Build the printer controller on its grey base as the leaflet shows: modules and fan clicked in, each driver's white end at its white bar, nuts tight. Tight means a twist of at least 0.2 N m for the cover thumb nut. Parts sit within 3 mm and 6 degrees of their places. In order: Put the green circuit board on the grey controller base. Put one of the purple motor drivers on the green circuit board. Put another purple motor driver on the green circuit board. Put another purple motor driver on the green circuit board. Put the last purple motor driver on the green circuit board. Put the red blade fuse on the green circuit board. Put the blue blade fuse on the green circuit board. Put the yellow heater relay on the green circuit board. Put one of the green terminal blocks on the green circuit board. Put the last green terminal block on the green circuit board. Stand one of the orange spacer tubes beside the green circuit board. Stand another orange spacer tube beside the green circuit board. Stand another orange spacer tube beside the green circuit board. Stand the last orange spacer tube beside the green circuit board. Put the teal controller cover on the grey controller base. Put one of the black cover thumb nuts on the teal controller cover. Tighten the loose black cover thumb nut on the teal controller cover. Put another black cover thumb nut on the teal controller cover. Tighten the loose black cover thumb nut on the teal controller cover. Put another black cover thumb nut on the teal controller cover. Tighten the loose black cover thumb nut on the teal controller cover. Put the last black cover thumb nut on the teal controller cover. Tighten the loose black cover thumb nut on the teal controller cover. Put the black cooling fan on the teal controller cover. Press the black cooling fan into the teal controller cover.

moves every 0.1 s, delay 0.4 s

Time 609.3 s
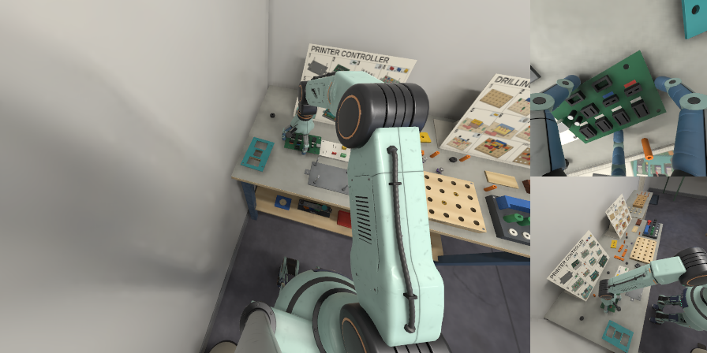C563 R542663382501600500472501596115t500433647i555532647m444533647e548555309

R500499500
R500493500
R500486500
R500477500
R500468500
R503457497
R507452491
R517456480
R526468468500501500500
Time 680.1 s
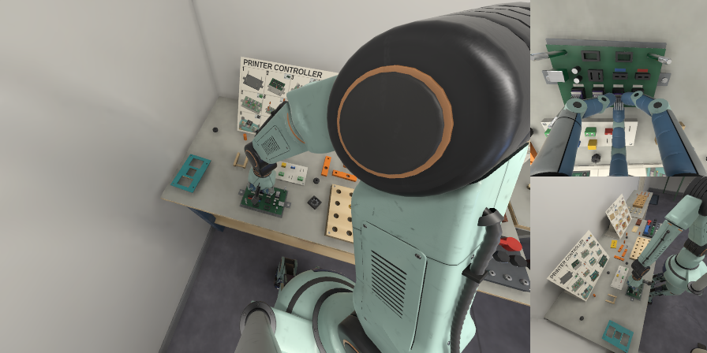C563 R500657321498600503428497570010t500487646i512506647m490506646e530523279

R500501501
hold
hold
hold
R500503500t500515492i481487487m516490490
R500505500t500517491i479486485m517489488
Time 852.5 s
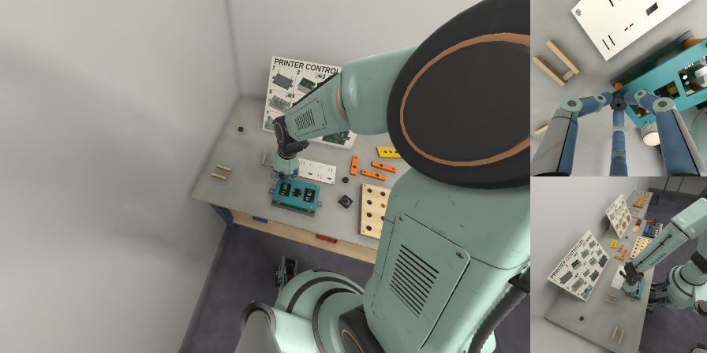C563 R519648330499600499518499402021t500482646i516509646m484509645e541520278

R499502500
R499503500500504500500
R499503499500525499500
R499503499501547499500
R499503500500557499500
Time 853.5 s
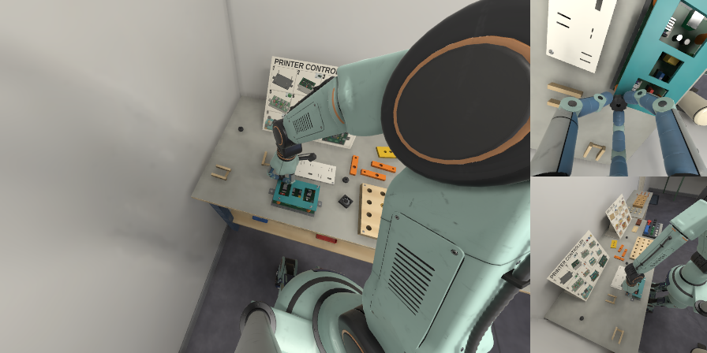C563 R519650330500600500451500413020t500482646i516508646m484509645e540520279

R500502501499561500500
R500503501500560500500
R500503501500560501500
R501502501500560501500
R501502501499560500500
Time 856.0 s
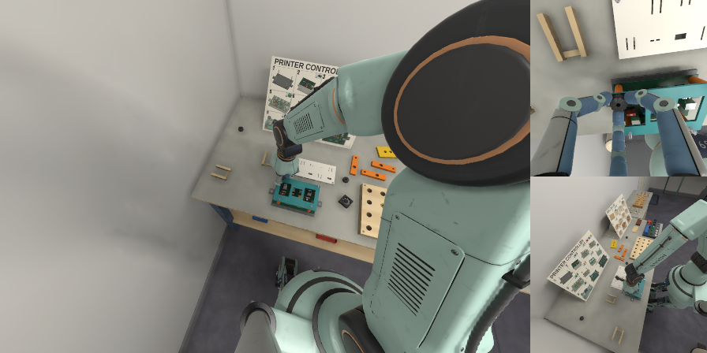C563 R519650330500600500559501419023t500480646i517509646m483509646e540520278

R501496500500450500500i502502501m499501501
R501497500501442500500m499501501
R501499500501441500500m499501500
R500500500500440500500
R500500501500441500500
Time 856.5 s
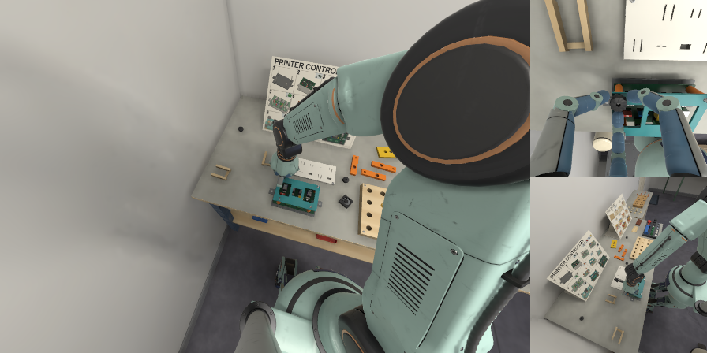C563 R519650329500600500578500437031t500476646i520511646m479511646e540520278

R500500501500441500500
R501500501501441500500
R500500500501442500500
R500500500500440500500
R500500501500439500500
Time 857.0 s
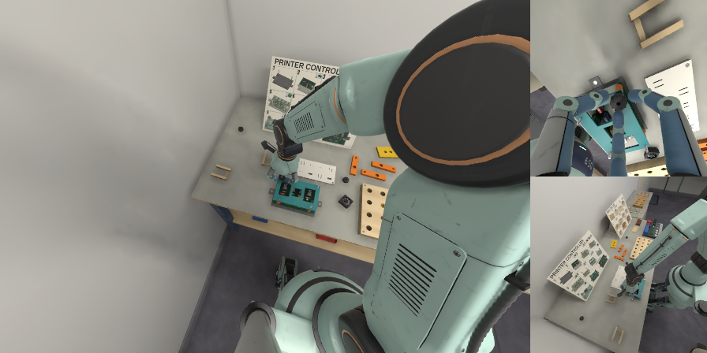C563 R519649330500600500591500542033t500475647i521512646m478512646e541520278

R500500501500441500500
R499500500501441500500
R499500500501441500500
R499500500500441499500
R499500500500440499500
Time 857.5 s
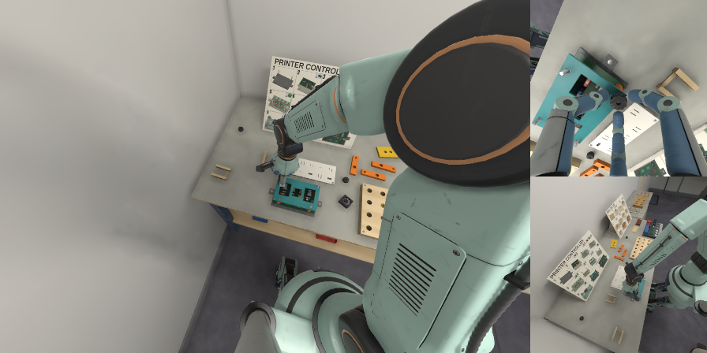C563 R519649330500600500501500600034t500475647i521512646m478512646e541520278

R499500500500439500500
R500500500500441500500
R500500500501440500500
R499501499501441500500
R499500499500441500500
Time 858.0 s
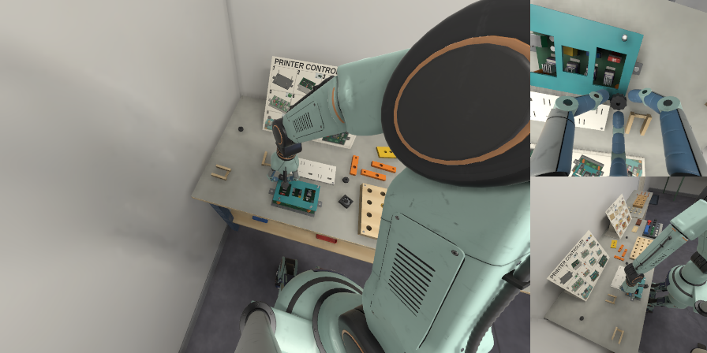C563 R519649330500600500411500545034t500475647i521512646m478512646e540520278

R500500499500441500500
R501500500500440500500
R501500500501440500500
R500500499501441500500
R500500499501444500500t500506500i496498500m504498500
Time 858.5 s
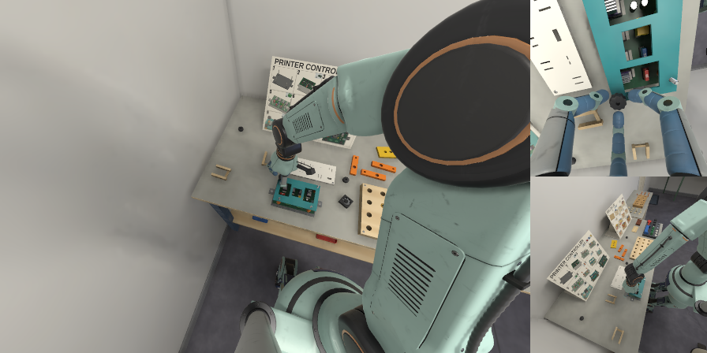C563 R519649330500600500420500440034t500475647i521512646m478512646e540520278

R500500500500464500500
Rt500506499i496498500
R500500500500498500500t500501499i496498500m504498500
Ri496498500m504498500
Ri500499500m504498500
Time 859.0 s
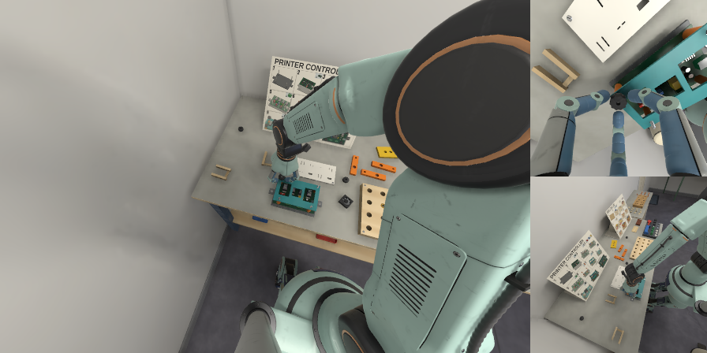C563 R519649329500600500513500401030t500478647i520512646m480511646e540520278

Ri501500500m504498500
Rt500502499i496498498m502499499
Rt500506498i491495496m506497497
Ri490495496m507496496
R500500500500504500500t500506498
R500500500500525500500
R500500500500547500500
R500500501500557500500
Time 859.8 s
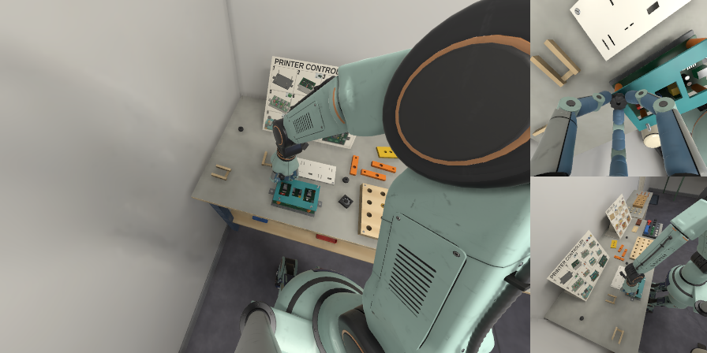C563 R519649329500600500518500402022t500480646i517510647m485509647e540520278

R500500501499559500500t500507497i490495495m508495495
R500500501499559500500i489494495m509494495
R500500501499560500500t500508497m510494495
R500500500500560500500
R500500500500561500500
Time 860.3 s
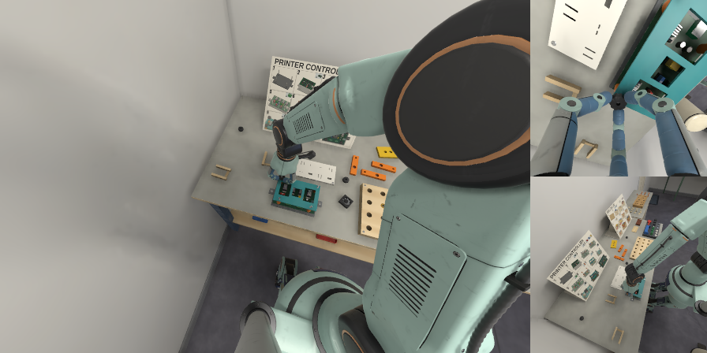C563 R519649330500600501460500408021t500481646i516509646m485509646e540520278

R501500500500559500500i488494495
R501500501499559500500
R501500500499559500500
R501500500500560500500
R501500500500560500500
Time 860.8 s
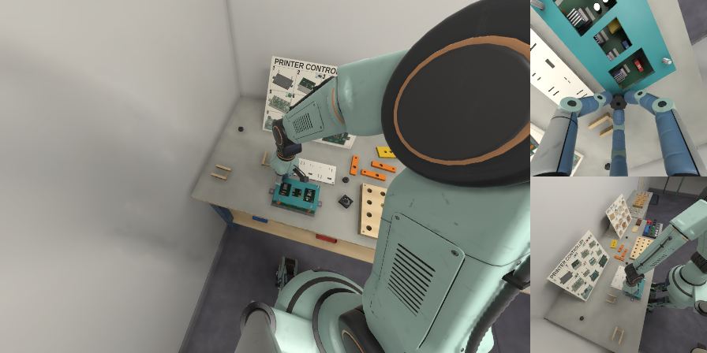C563 R519650330500600500400500496021t500481646i516509646m485509646e540520278

R501500500500560501500
R501500500500559500500
R500500500500559500500
R500500499500559500500i487495494m508493495
R501500499500560500500
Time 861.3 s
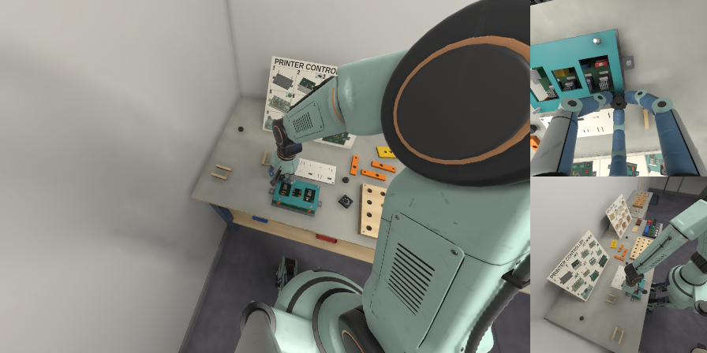C563 R519650330500600500453500588021t500481646i516509647m485509646e540520278

R500500499500560500500
R500500499500560501500
R500500499500559501500
R500500499499559500500
R500500499499559500500
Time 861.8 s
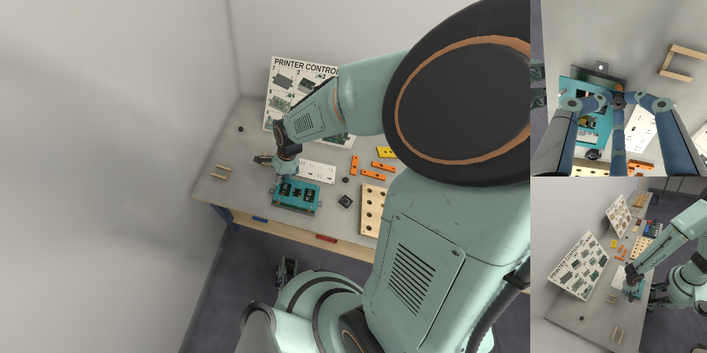C563 R519650330500600500558500581020t500481646i516509647m485508646e540520278

R500500499500559500500
R499500499500559500500
R499500500499556500500t500506497i492495496m507496496
R500500500499536500500t500502499i497498499m503499499
R500499500500512500500t500499500i501501500m499500500
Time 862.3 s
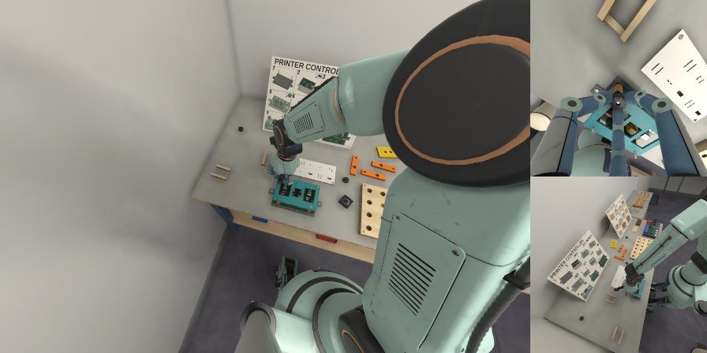C563 R519650329500600500598500482020t500481646i515510647m485508646e541520278

Rt500497500i503502500m497501500
Rt500495500i504503500m496502500
R500500500t500495500i505503500m495503500
Rt500497500
R500500500500496500500i502501500
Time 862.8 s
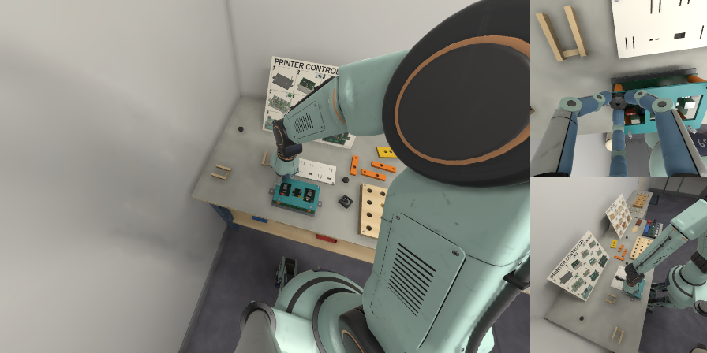C563 R519650329500600500559500419022t500480647i516509647m484509646e540520278

R500501500500475500500m499501500
R500501500500453500500
R501501500501442500500
R501500500501440500500
R501500500500440500500
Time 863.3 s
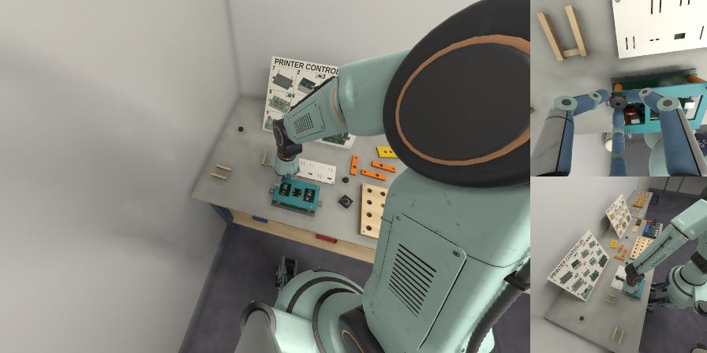C563 R519649329500600500561500421034t500475647i522513647m479512646e540520278

R500500501500441500500
R500500501500441500500
R500500501501441500500
R500500501501440500500
R500500501500440500500
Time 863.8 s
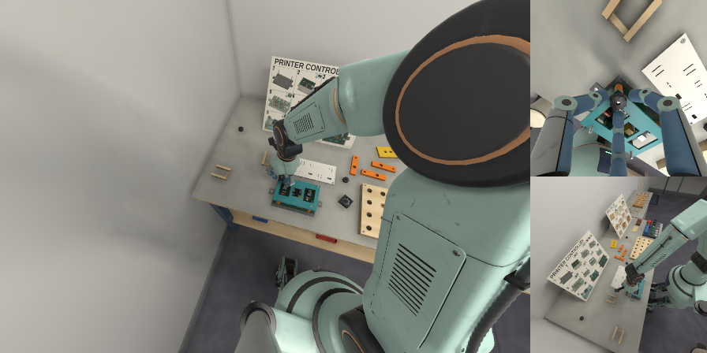C563 R519650329500600500599500510034t500475647i522513647m478512646e540520278

R500500500500441500500
R500500500500441500500
R499500500500440500500
R499500501500440500500
R499500501501440500500
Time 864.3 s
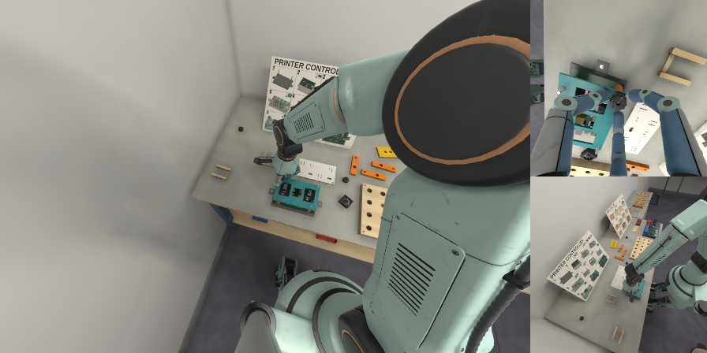C563 R519650330500600500534500594034t500475647i522513647m478512646e540520278

R500500500501441500500
R500500499500441499500
R499500500500441499500
R499500500500440500500
R499500499500441500500
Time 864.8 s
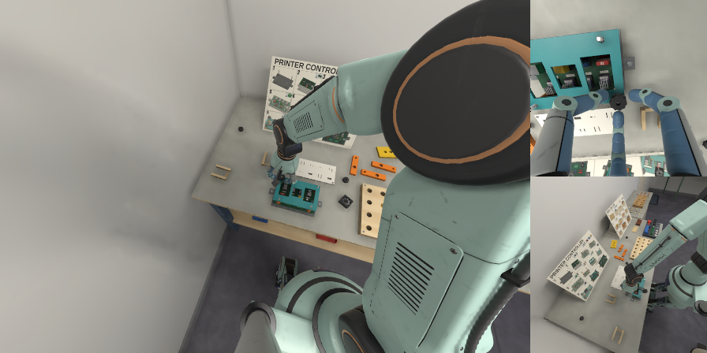C563 R519650330500600500430500571034t500475647i522513647m478512646e540520279

R500500499501442500500
R500500499501440500500
R500500499500440500500
R500500500500441500500
R500500500500440500500
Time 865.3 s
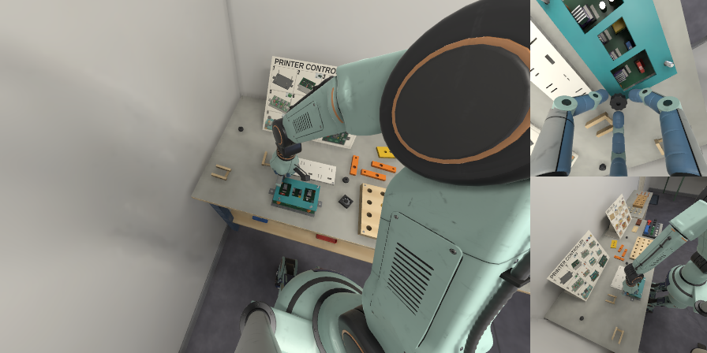C563 R519650330500600500405500469034t500475647i522513647m478512646e540520279

R501500499501445500500t500505500i495497500m504498500
R501500499501465500500
R500500500500487500500t500505500
Rt500505500i495497499m504498500
Rt500499500i495497500m504498500
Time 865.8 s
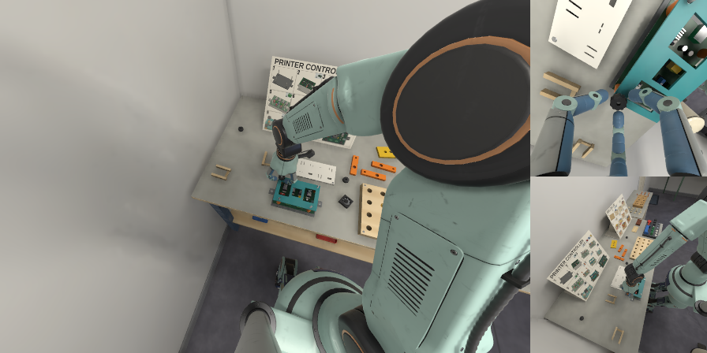C563 R519650329500600500487500401034t500475647i522513647m478512646e540520278

Rt500499500i499499500
Rt500501499i498499499m501500500
Rt500506498i494497497m504498498
Rt500509497i490494495m508495496
Rm508496496
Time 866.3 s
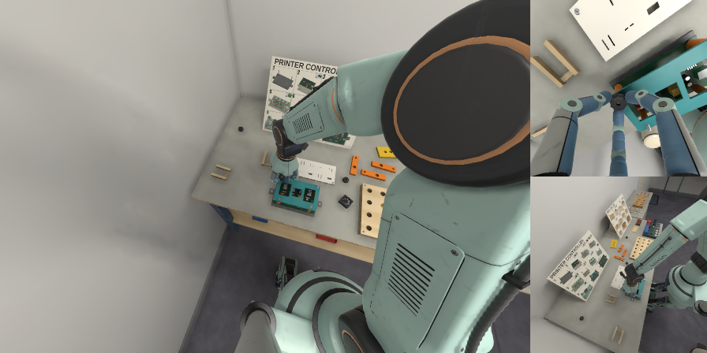C563 R519650329500600500518500402023t500479647i516510648m484509647e540520278

R500500500500504500500
R500500500500525500500t500506498
R500500500500547500500
R500500500500558500500t500507497i490495495m507495496
R500500500499560500500t500508497i489495495m508494496
R500500501499560500500t500509496i488494494m509494495
R500500501500559500500i487494494m510494495
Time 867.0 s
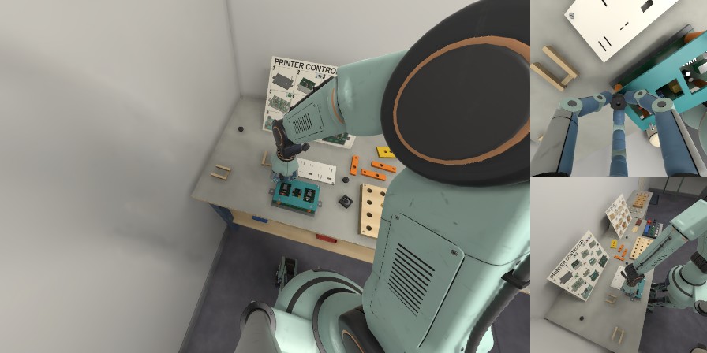C563 R519650329500600500502500400021t500481646i516509647m485509646e540520278

R500500500500559500500
R500500500500559500500
R500500501500560500500
R500500501500560501500
R501500500500560501500
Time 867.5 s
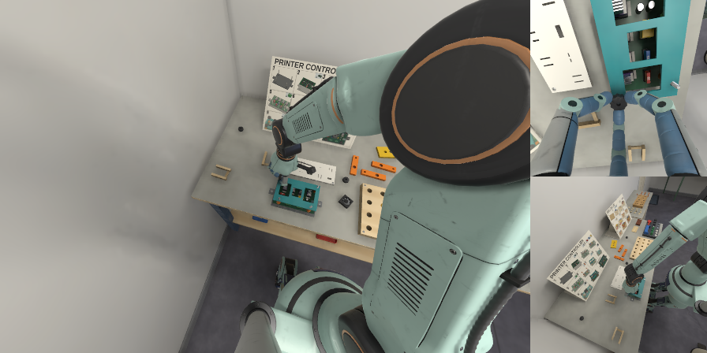C563 R519650330500600500412500453020t500481646i516509647m485509646e540520278

R501500500499559500500
R501500500499560500500
R501500500500559500500
R501500500500560500500
R501500500500560501500
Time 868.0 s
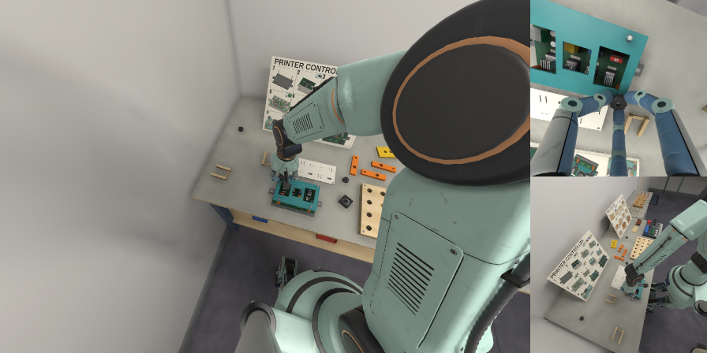C563 R519650330500600501419500559020t500481646i516509647m485509646e540520279

R501500500500560501500
R500500499500559500500
R500500499499559500500
R500500499499560500500
R500500499500560500500
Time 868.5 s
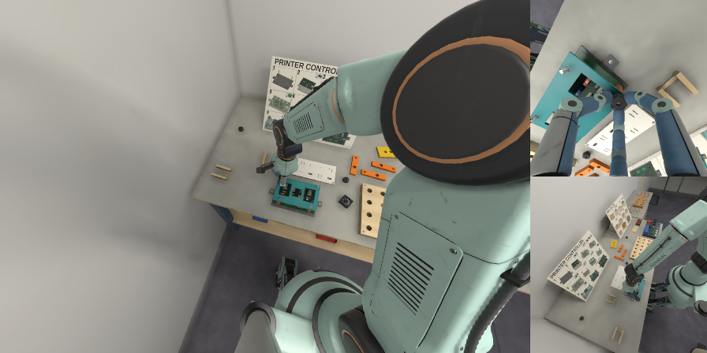C563 R519650330500600500519500598020t500481646i516509647m485509646e541520279

R500500499500559500500
R500500499500559500500i487495494
R500500500499559500500
R500500500499560500500
R500500499500557500500t500507497i490496495m507496496
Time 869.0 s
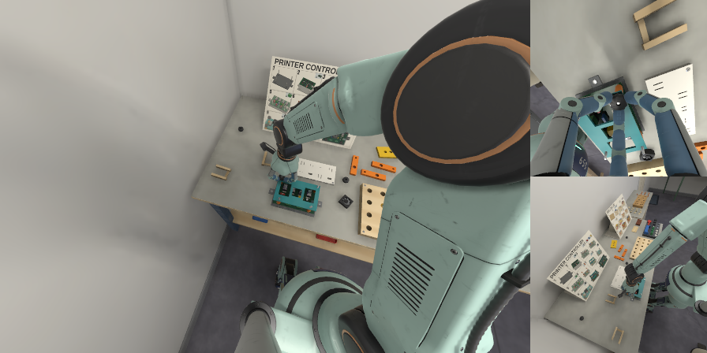C563 R519650329500600500596500526020t500481646i516509647m485509646e540520278

R500500499500534500500t500502499i497499499m503499499
R500499500500512500500t500499500i501500500m499501500
Rt500497500i503502500m497502500
Rt500495500i504503500m496502500
Rt500495500i506504500m495503500
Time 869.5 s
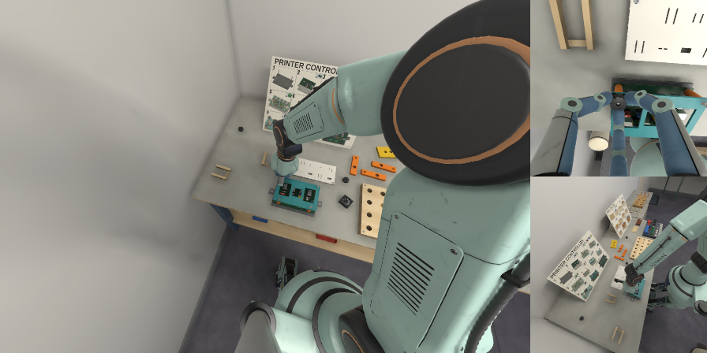C563 R519650329500600500567500426020t500481646i516510647m485509646e540520278

Rt500497500i504502500
R500500500500495500500i502501500
R500500500500475500500
R500501500500453500500
R501501500500442500500
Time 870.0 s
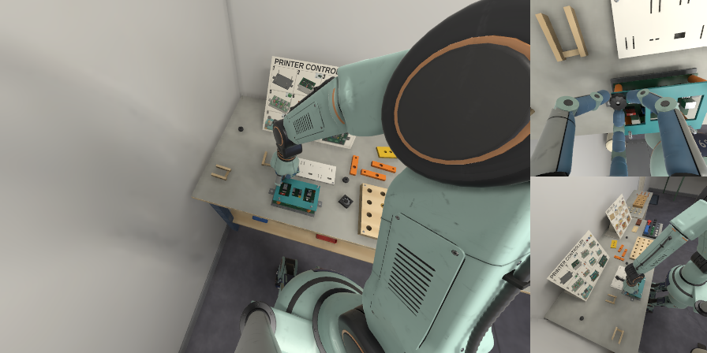C563 R519650329500600500559500419031t500476647i520512647m481511646e540520278

R501500500501441500500
R501500500501441500500
R500500500500440500500
R500500501500440500500
R500500501500441500500
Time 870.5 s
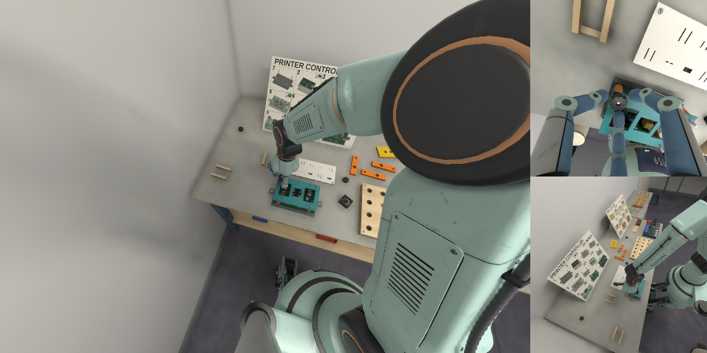C563 R519650329500600500594500466035t500475647i522513647m479513646e540520279

R500500501500440500500
R500500501500442500500
R500500501501441500500
R500500500501440500500
R499500500500441500500
